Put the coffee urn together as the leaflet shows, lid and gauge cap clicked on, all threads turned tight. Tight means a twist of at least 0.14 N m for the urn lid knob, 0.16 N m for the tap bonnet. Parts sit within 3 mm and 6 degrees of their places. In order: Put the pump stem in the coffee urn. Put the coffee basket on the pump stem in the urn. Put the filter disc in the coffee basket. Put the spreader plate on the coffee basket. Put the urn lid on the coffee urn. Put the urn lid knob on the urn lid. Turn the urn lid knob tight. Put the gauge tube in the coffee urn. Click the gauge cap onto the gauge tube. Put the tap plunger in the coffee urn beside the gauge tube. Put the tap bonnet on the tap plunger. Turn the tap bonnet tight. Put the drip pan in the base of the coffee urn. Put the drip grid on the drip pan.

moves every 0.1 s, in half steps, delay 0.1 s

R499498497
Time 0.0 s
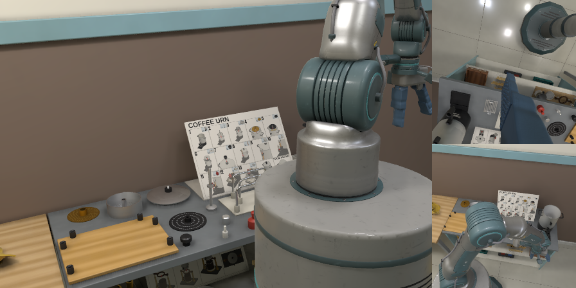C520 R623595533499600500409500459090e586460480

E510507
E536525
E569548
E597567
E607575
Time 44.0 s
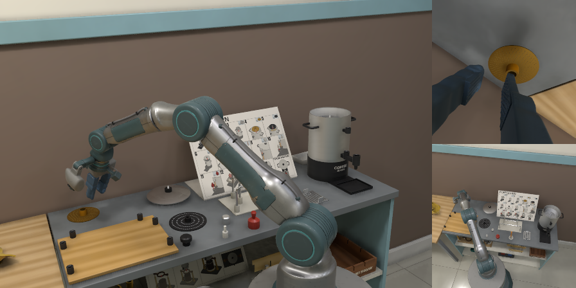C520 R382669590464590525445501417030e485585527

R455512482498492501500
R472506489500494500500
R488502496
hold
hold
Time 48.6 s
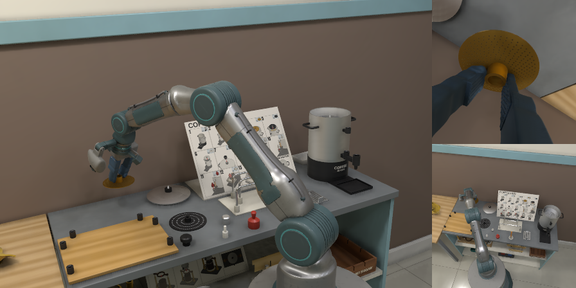C520 R410654603466590529433499426026e505568526

R595446529499514499500
R595446530499514499500
R595446531501516499500
R596446528501516499500
R597446528501514498500
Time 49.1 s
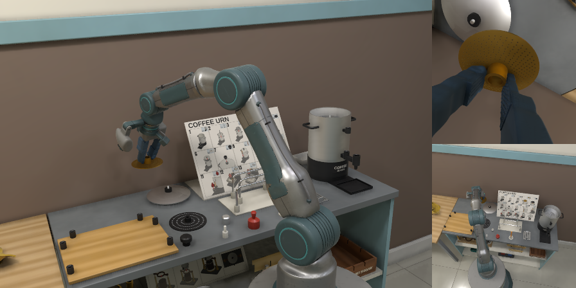C520 R435640611471589534423499436026e520559522

R597448530498514499500
R596448529498514499500
R595448530501514498500
R596446530501516498500
R598448529500516500500
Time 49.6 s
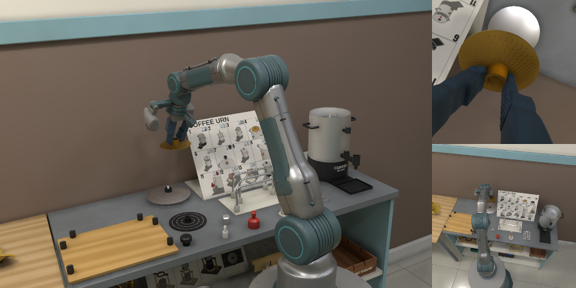C520 R458628618475589537417499445026e530555519

R599454530500516500500
R600458530501516498500
R601464531501516498500
R595468529501516498500
R560482517
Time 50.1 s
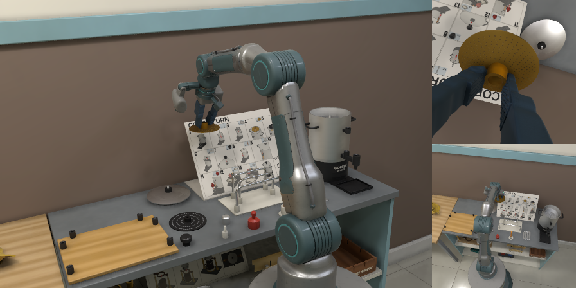C520 R488616628481589541409499459026e541552516

R522492505
hold
hold
hold
hold
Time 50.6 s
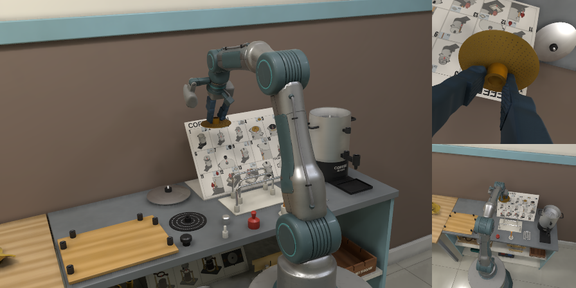C520 R493614630482589541408500461026e542552516

R499498497
R497498497
hold
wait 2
R545490512500508500500
R590482524500516500500
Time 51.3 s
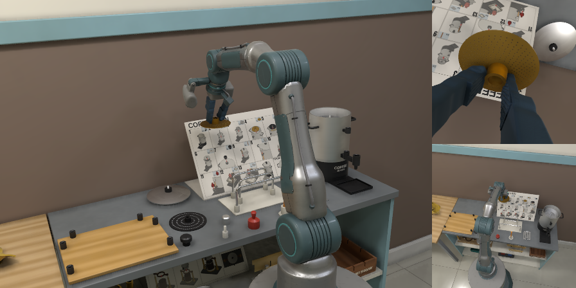C520 R493614630483589541408500462026e542551516

R610480530499518502500
R610486532500518500500
R607494533501518498500
R607496532501518498500
R606496530500518498500
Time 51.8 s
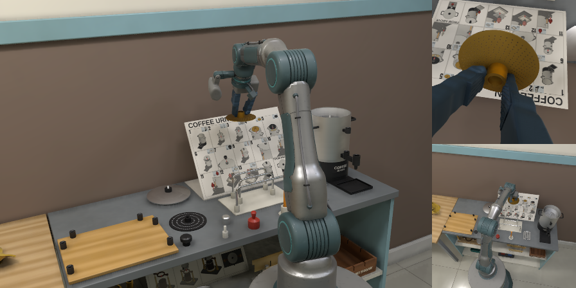C520 R519611638488589543403499476026e547552517

R606498530500520498500
R606500531500520498500
R607498531502518500500
R606498530502518500500
R606498531500520498500
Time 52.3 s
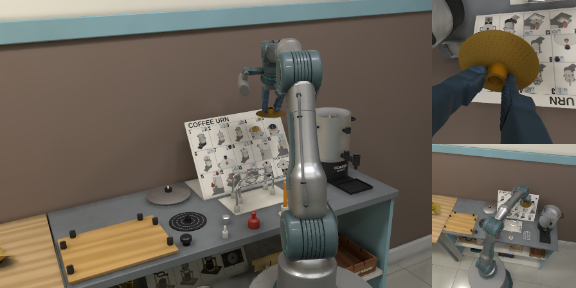C520 R548611647495589544400498492026e553553523

R605498529500520498500
R604498529502518498500
R605496529502518498500
R605496530502518498500
R604498529500520500500
